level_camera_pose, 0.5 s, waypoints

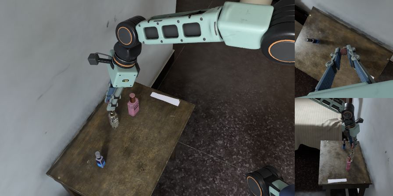R -132 692 501, -32 94 -8, -29 -1 96, 20. Camera 1350, -2 80 60, 100 2 0
R467673375468594492471499596020

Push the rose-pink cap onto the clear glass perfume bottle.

R466678375468594492471499596000
